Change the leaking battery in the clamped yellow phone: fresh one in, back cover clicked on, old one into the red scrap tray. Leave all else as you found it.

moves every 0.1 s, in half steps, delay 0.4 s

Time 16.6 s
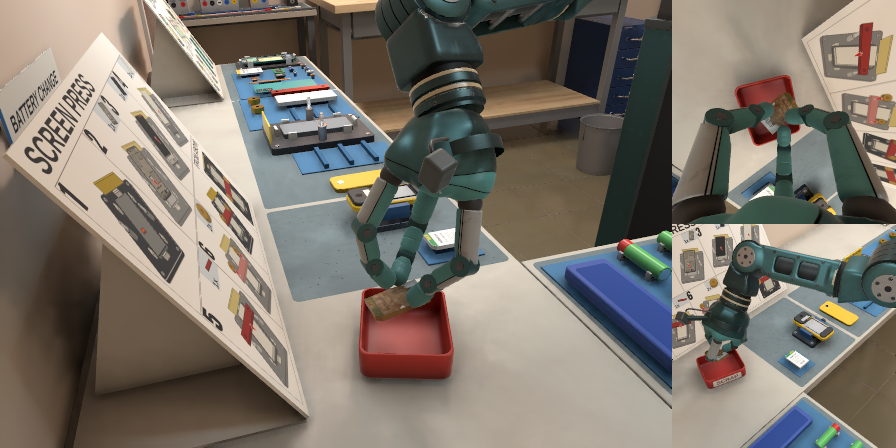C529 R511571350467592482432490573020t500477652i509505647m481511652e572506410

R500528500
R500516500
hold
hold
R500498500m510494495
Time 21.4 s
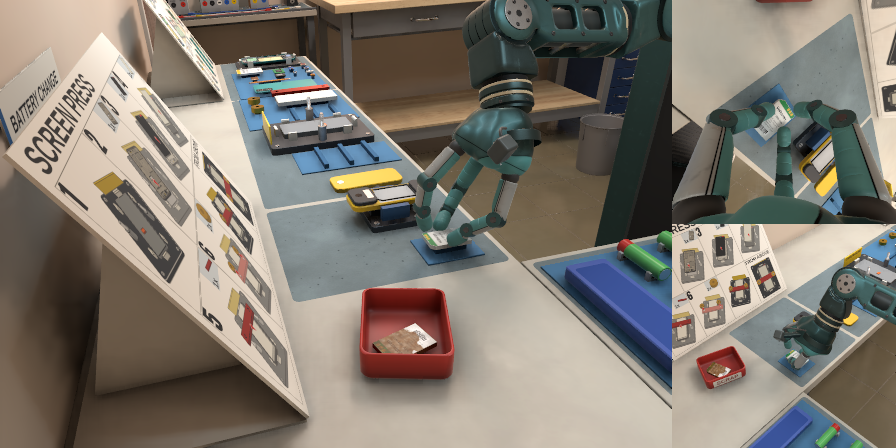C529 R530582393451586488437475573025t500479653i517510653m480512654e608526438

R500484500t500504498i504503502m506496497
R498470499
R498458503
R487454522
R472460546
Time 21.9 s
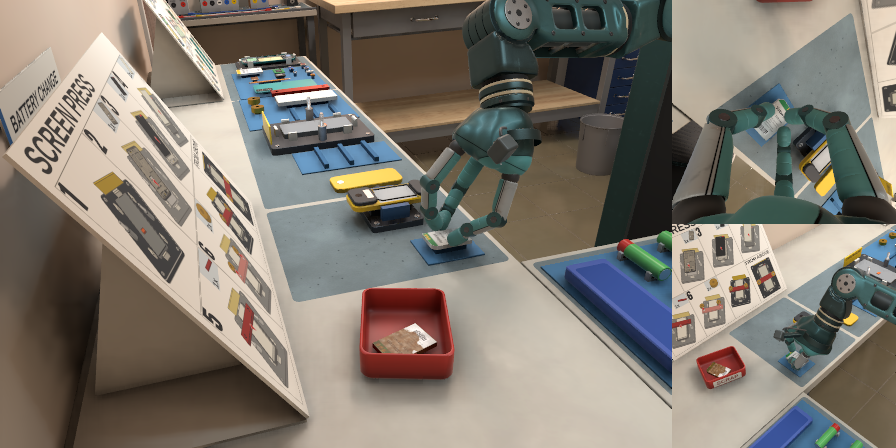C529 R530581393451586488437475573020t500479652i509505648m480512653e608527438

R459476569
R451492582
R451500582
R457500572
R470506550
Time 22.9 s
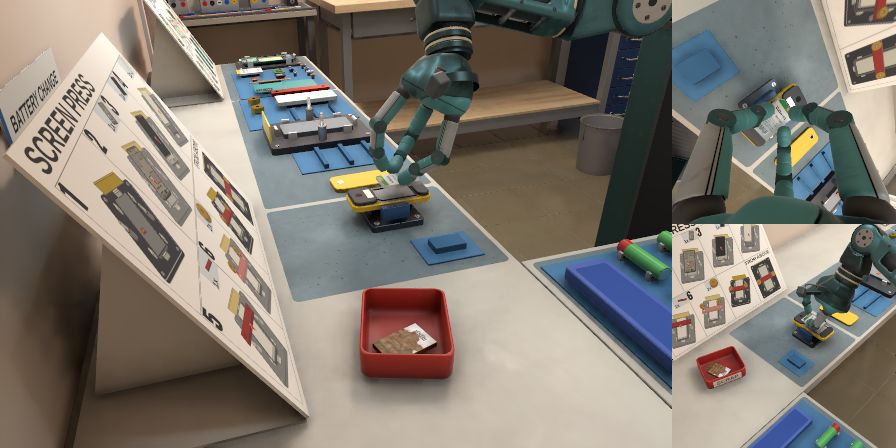C529 R516572416451586487437475573023t500478652i513508650m480511652e599525441

hold
hold
R500508500502504497500
R501514498503506495500
R501516498
R500512500501502498500
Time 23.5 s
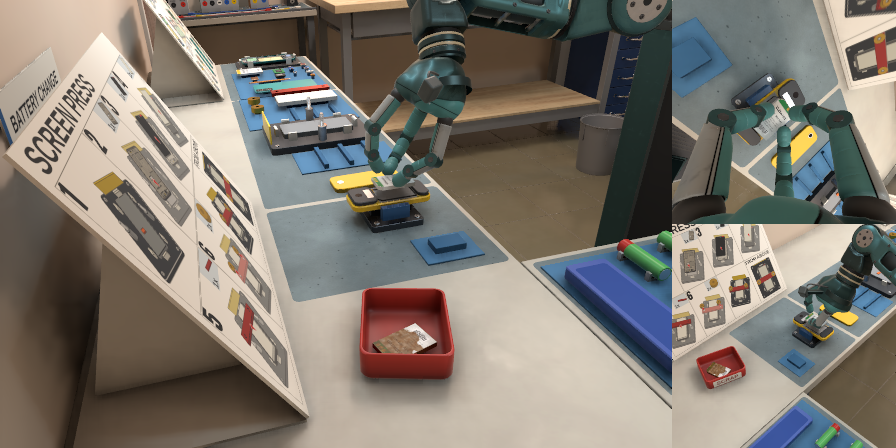C529 R516573417451586488437475573023t500478652i513508650m480511652e598525441

R500510500
R500510500
hold
hold
Rt500505498
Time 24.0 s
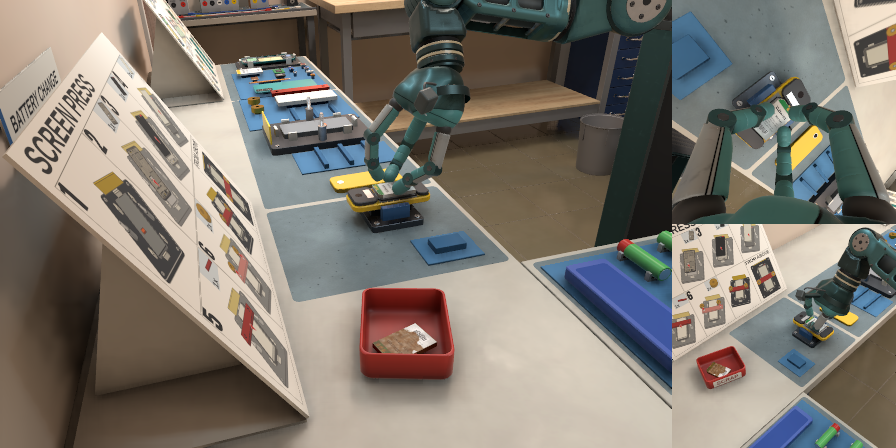C529 R516576417453588491439475575023t500478652i513508650m480511652e598525441

R500500500t500501499i503502501m503498498
R500498500t500494500i510506502m497502499
R502496501t500490501i514508503m492504500
R506484501499498502500t500490501m491505501
R513476501498498503500i507504501
R520476502497498505500
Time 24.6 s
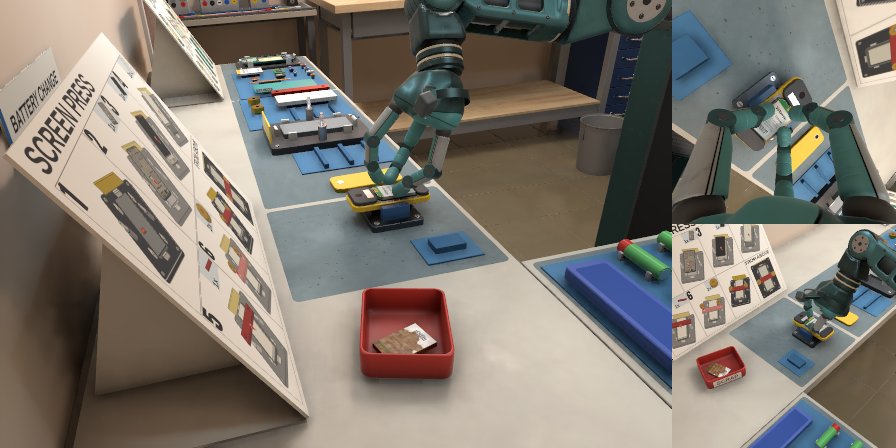C529 R516577417453588490438475575024t500478652i515508650m480511652e598525441

R525482505498498503500m499500500
R519488504498498503500
hold
R503500499
R500500500
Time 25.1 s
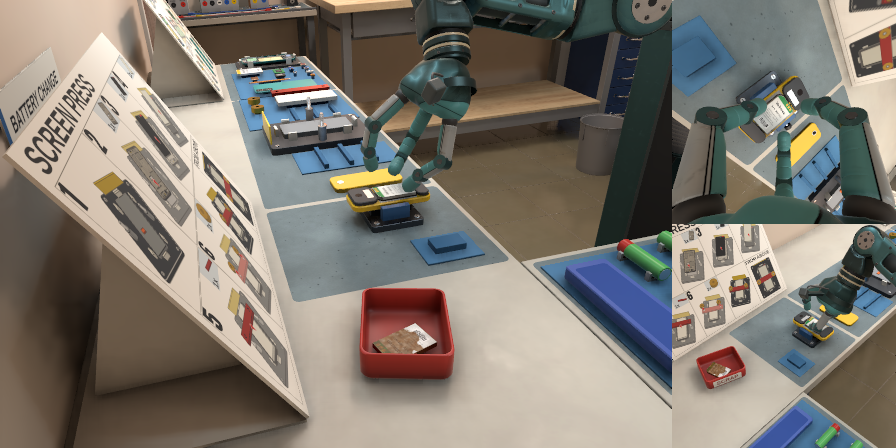C529 R519572418451587488438475574048t500467653i528516652m472516653e602526441

hold
hold
R494498515t500495500i505503500m495503500
R484498530500498500500t500492500i507504500m493504500
R473500549
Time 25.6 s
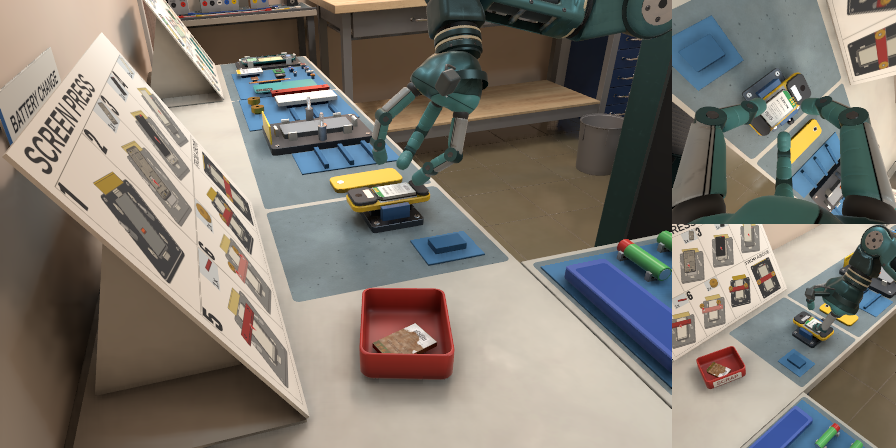C529 R520571418450586488438475574048t500467653i528516652m472516653e604526441

R465502563500498500500
R458500578502498501500
R457500584502498501500
R460508574500498500500
R469518560
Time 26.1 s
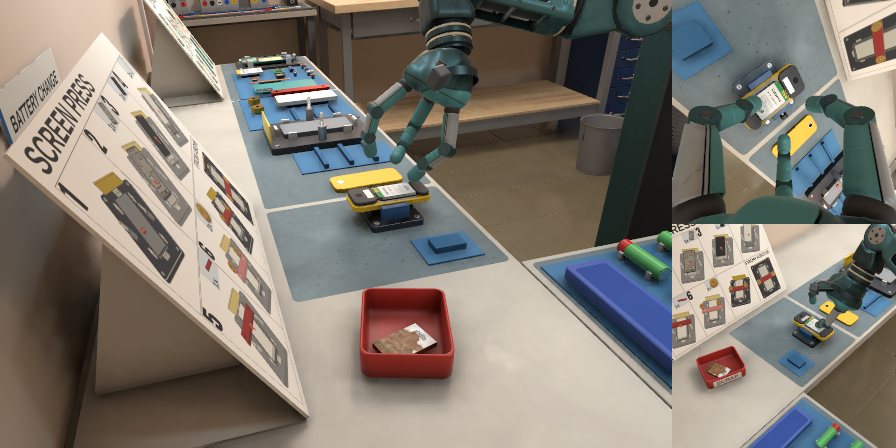C529 R517571425450586487437475573062t500460653i534520653m466520653e598525444

R481524535
R495524513
R500518500
R501510498
hold
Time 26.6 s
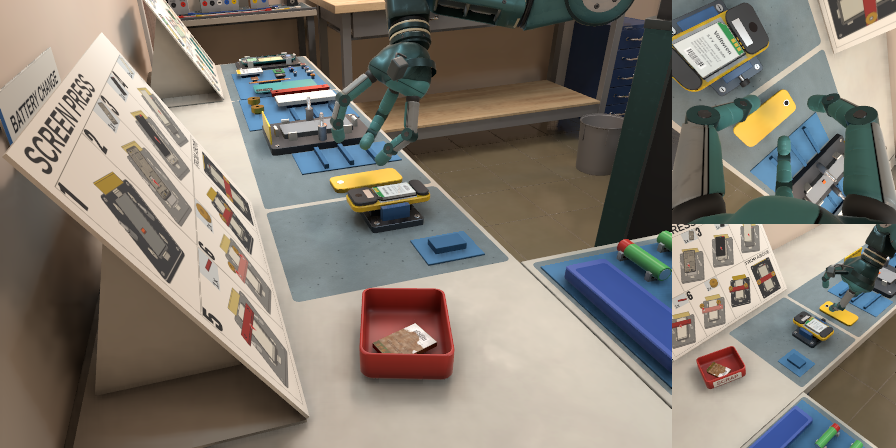C529 R507573444450586486436475572064t500459653i535520653m465520653e588521449

R500502500
hold
hold
hold
R500508500
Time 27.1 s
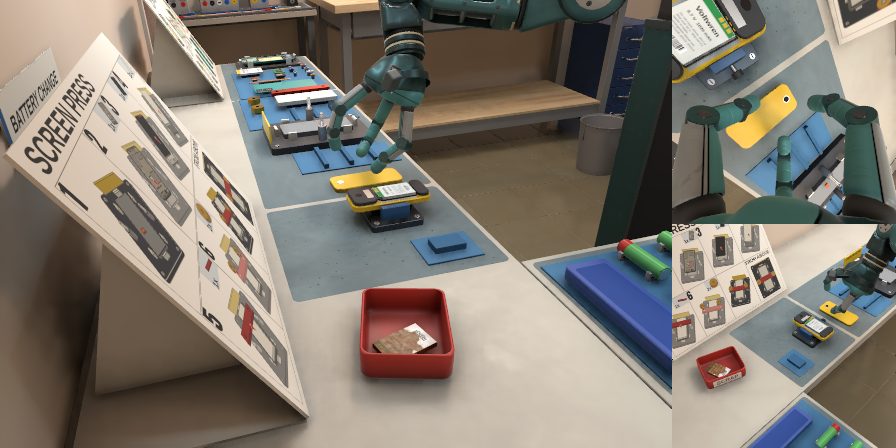C529 R507577444450586486436475572064t500459653i535520653m465520653e588521449

R500518500
R498522499
R497522501
R499520502
R500518500
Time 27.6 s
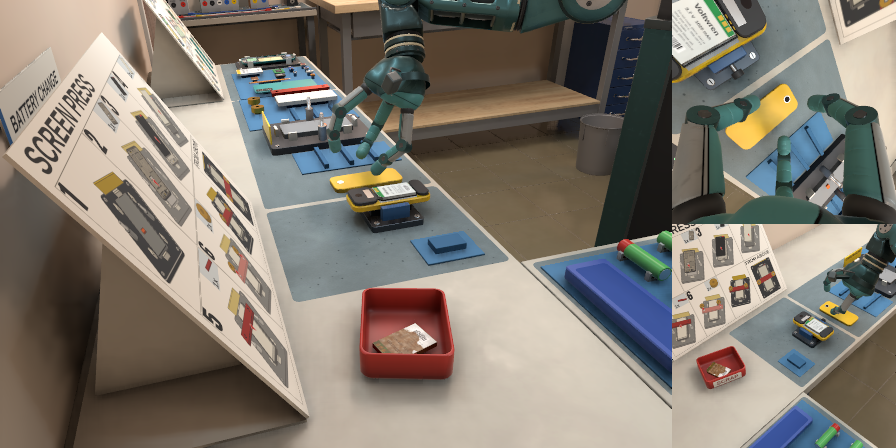C529 R507579444450586486436475572064t500459653i535520653m465520653e588521449

R500510500
R500506500
hold
hold
hold
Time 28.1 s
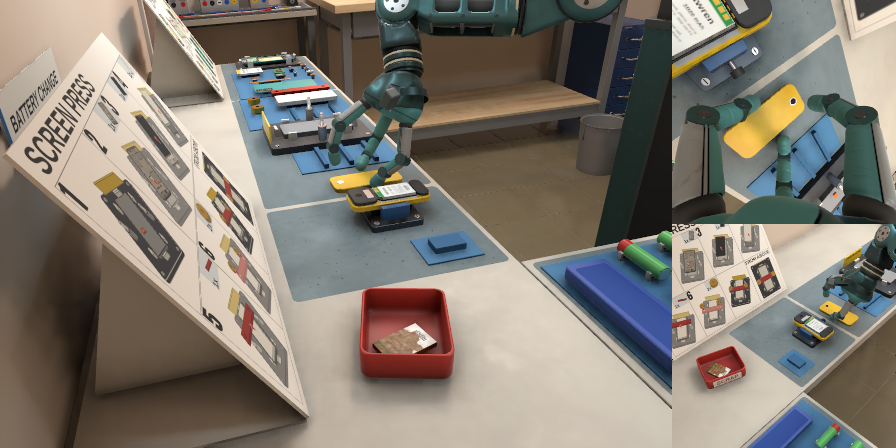C529 R506583444450586486436475572064t500459653i535520653m465520653e587521450

R500502500t500506500i495497500m505497500
Rt500512500i490494500m510494500
Rt500513500i490494500m511494500
Rt500502499i498499499m503499499
Rt500508497i491495497m511494496
Rt500509497i490494497m512493496
Rt500510498i489494497m512493496
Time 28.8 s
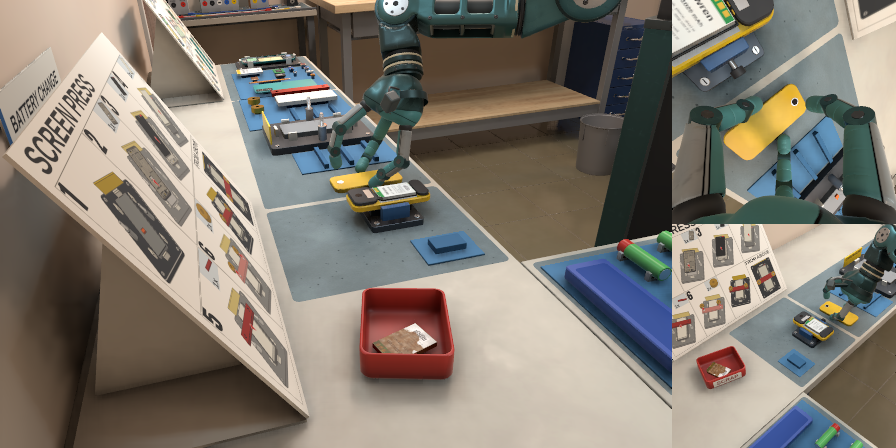C529 R506584444450586486436475572051t500467653i529517653m470517653e587521450

Rt500511497m514492495
R501496498t500512497i495497498m515491495
R500486500t500513496i496498498m516491494
R500470500i496498498m517490493
R502456497t500513495i498499499
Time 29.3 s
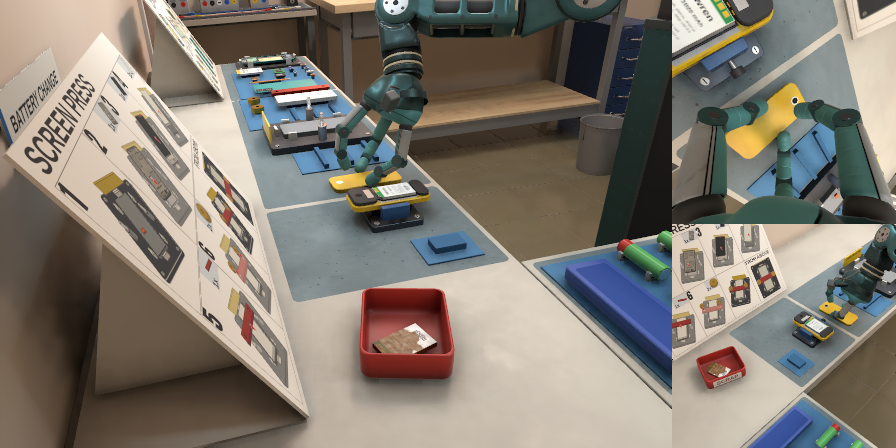C529 R506584444450586486436475572037t500470653i517510649m473516653e587521450

R505448480t500509497i504502502m512493496
R508448458t500508498i506504503m510494497
R515468432500502500500
R518488411
R521498406500502500500
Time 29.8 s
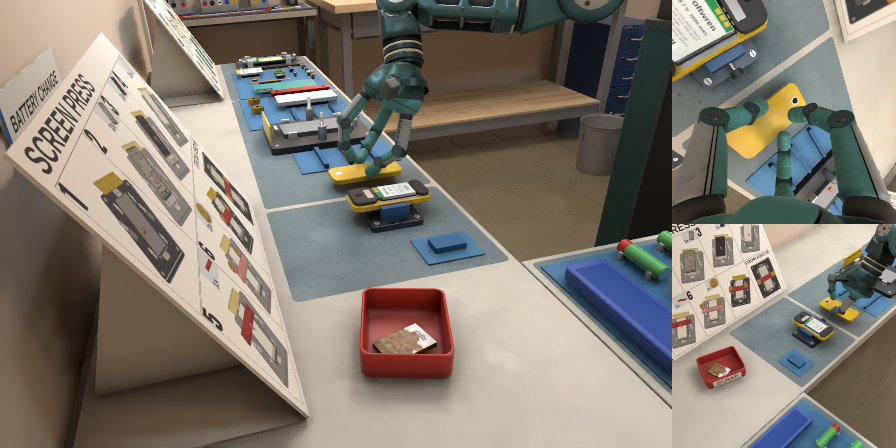C529 R507577444450586486436474572034t500470653i512507647m473516653e589522449

R518500415
R514500438
R509500461
R505500480
R502500489
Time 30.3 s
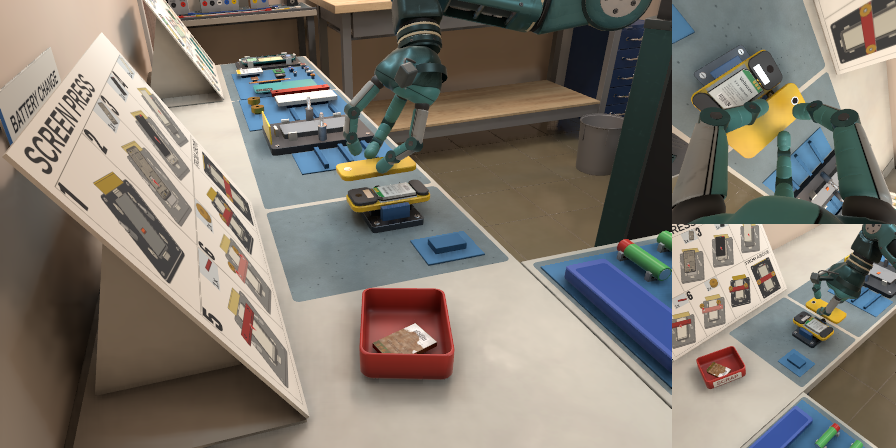C529 R511571424450586488437474573038t500470653i518510650m472516653e594524442

R500500496
hold
hold
R500500500
hold
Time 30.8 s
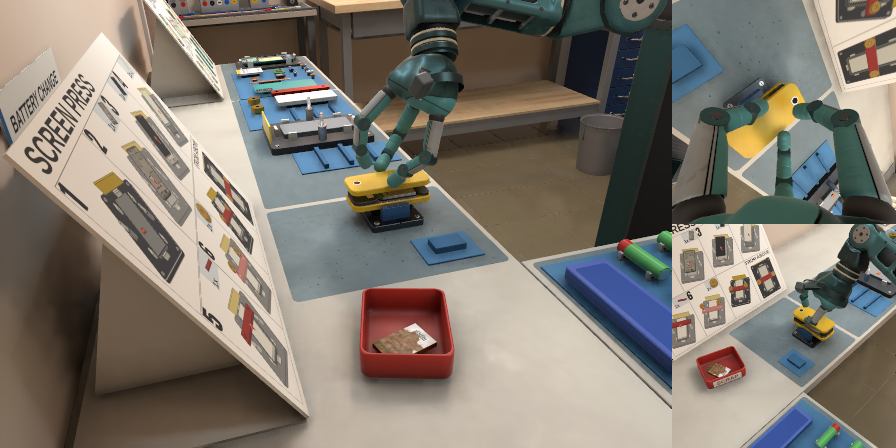C529 R513571416450586487437474573038t500470653i518510650m472516653e596524441

R502508501499502502500
R503514502
R503516502497500501500
R502512501
R502510501
R500508500
R500506500
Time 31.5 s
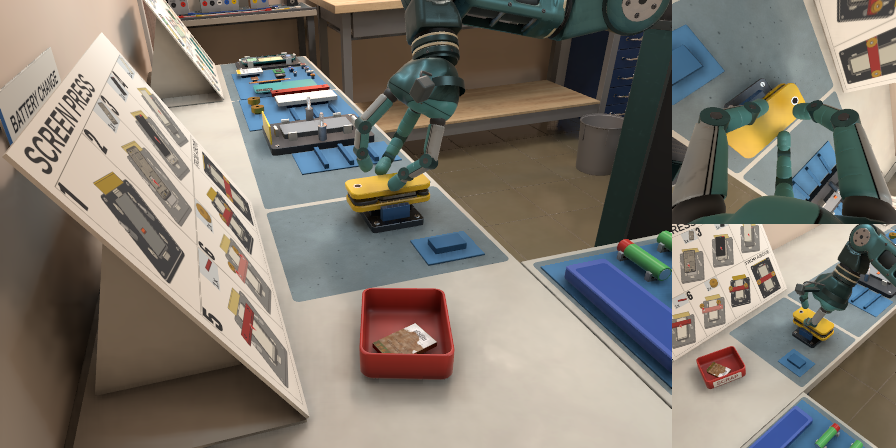C529 R513573417449585487438474574038t500470653i518510650m472516653e597524441

hold
hold
R500506500t500510496i497499498m512493495
R500510500t500511496i496498498m514492494
R500516500t500513495i494497497m516491493
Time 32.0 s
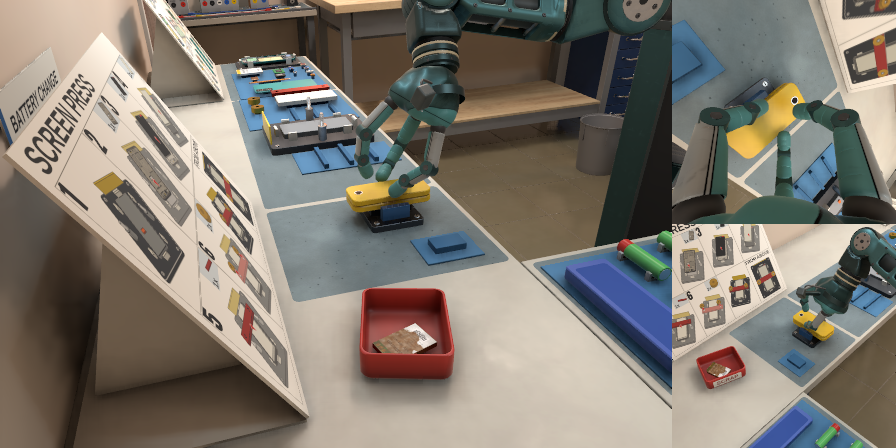C529 R513575417449585486438475574038t500470653i518510650m473516653e597524441

R501520498t500514495i495497498m517490493
R501526498t500515494i495497497m519489492
R501530498i496498498
R500530500i498499499
R500530500
hold
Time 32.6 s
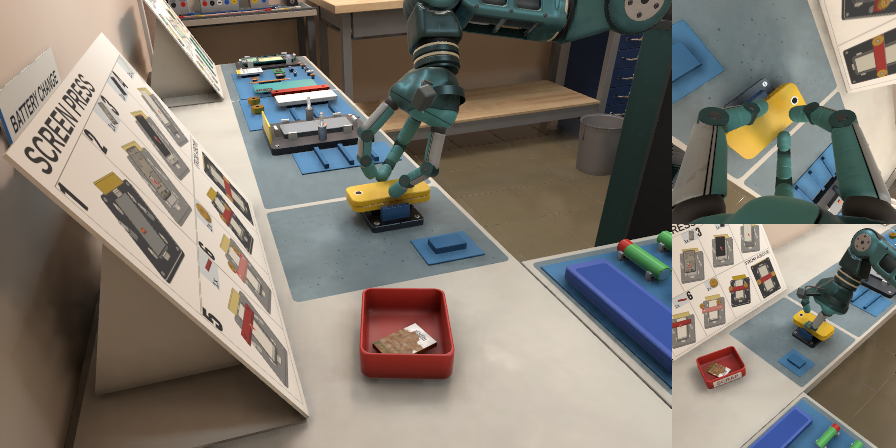C529 R513575417448585486438474574034t500470653i512507647m473516652e597524441

hold
R500522500
R501514498
R501506498
R501498498
hold
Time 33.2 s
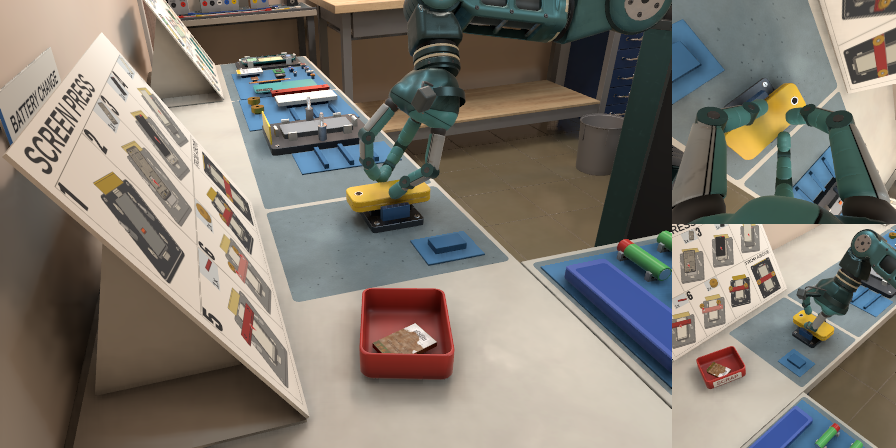C529 R513576417449585486438475574032t500470652i510506646m473516652e597524441

hold
R502496501t500515495
Rt500509497i506504503m512493495
R500494500t500497499i518510506m500500499
R503490499t500489500i525515506m491505500
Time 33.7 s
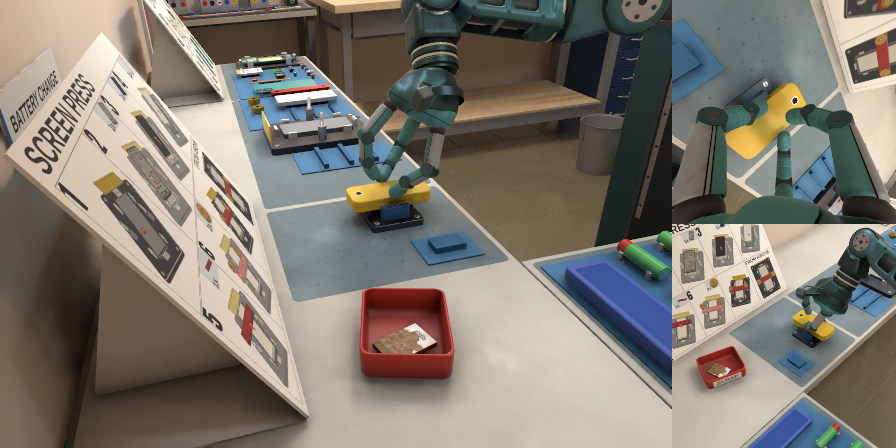C529 R513576417450585486438475574032t500470652i510506646m473516652e597525441

R512482503500500500500t500487500i522512504m490506500
R525480505m490506500
R531484507503500499500t500496500m496503500
R532492505
R522496502
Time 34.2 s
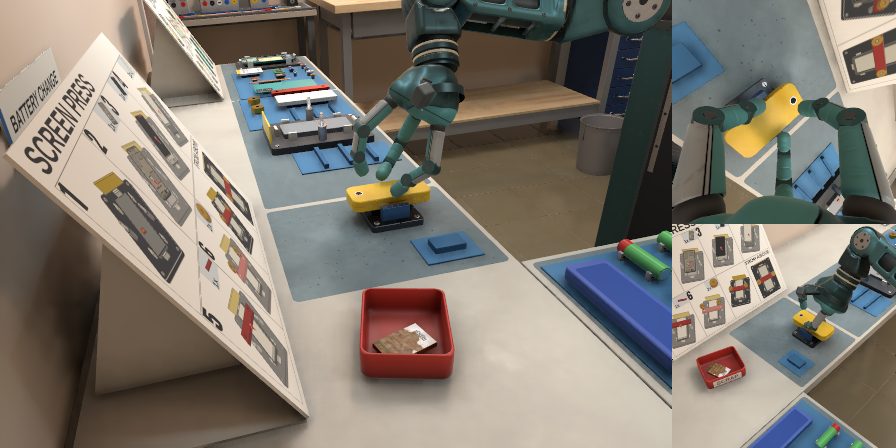C529 R514574417449585486438475574059t500461652i531518652m467519652e598525441

R511498502
R503500502
R503500502
hold
hold
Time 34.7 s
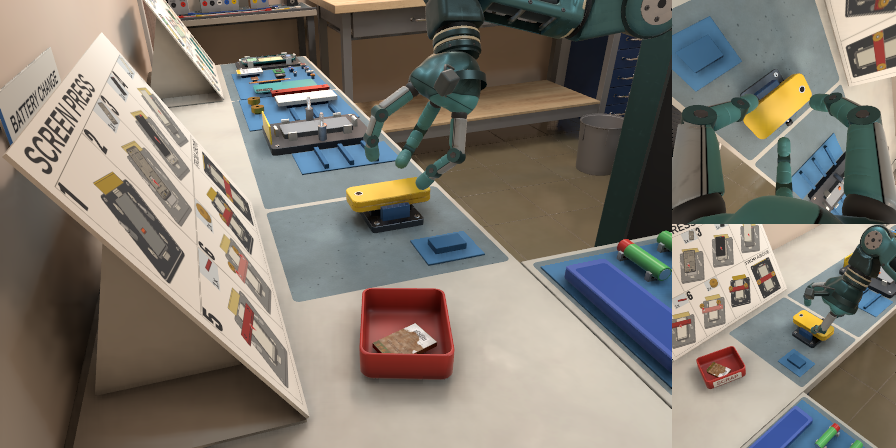C529 R520571418450585487437474574069t500457652i537521652m463522652e603526441

hold
R494504499t500505500i495497500m505497500
R488506497t500511500i490494500m509495500
R486506496t500512500i490494500m510494500
R486506496t500512500i490494500m510494500
R488504497t500505499i494496498m506496498
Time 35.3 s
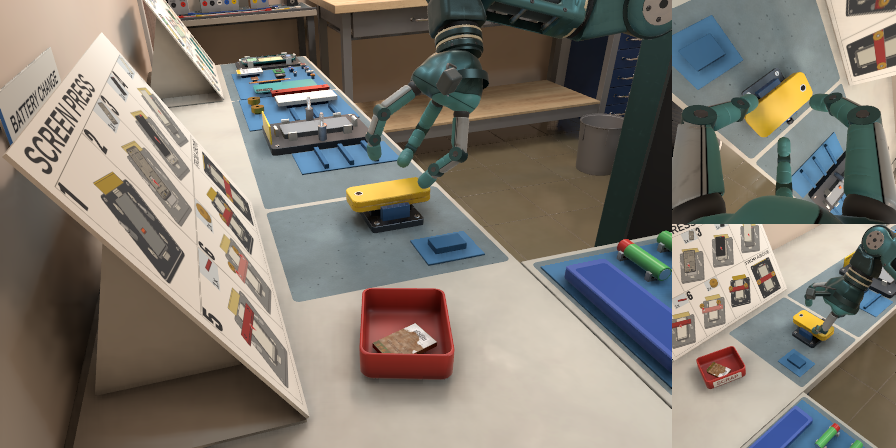C529 R520571418450586487437474574067t500458652i536521652m463521652e604526442

R489504498t500518493i477487489m523487489
R489504498t500502500i498499500m502499500
R489504498t500510497i488493495m512493496
R490504497t500493504i509505506m491505506
R492504498i507504503
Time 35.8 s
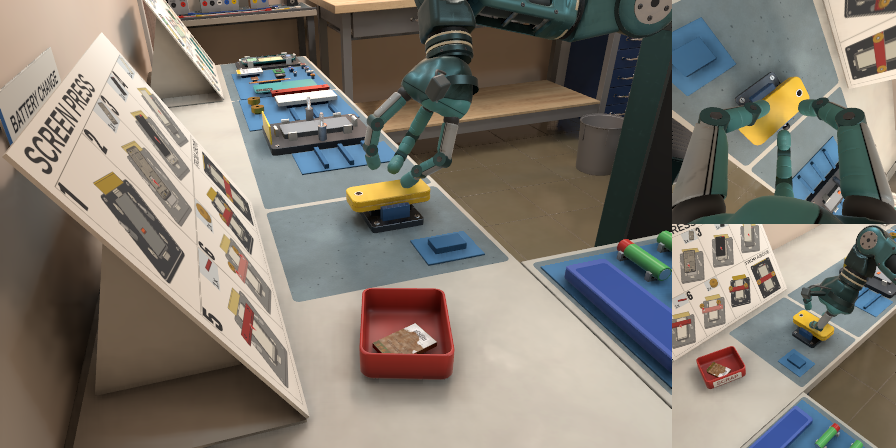C529 R517573417450586487437474574032t500475651i520512650m479512650e600525441

R492504498m492505504
R494504499
R494502499
R494502499
R496506500
